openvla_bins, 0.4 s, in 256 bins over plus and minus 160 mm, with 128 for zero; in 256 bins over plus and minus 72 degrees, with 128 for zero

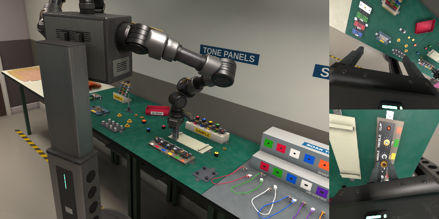R 59 146 1440, -3 92 38, -41 34 -85, 18. L -438 -492 1844, -3 93 38, 88 20 -43, 110. Base. Camera 778, 3 -92 -38

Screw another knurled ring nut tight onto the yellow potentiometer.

126 131 129 128 106 119 0 128 128 128 128 128 128 255 128 128 128
